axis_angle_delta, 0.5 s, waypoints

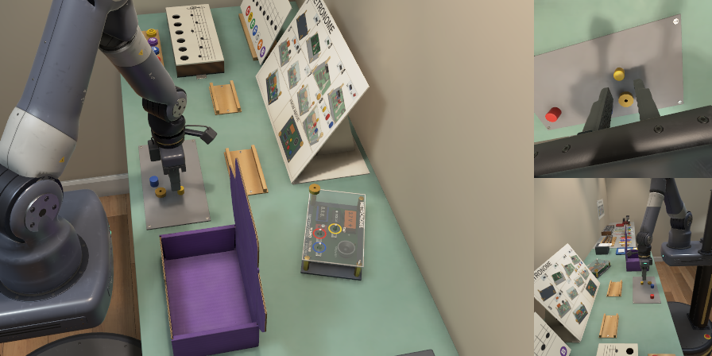R 314 257 54, 1 1 -100, 4 -100 -1, 31. Base. Camera 290 -728 1054, 16 68 -71, 98 -21 3

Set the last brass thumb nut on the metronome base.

position: -3.5 0.5 -1.0; rotation: -0.01 0.04 1.00 13.1
base: 0.0 0.0 0.0
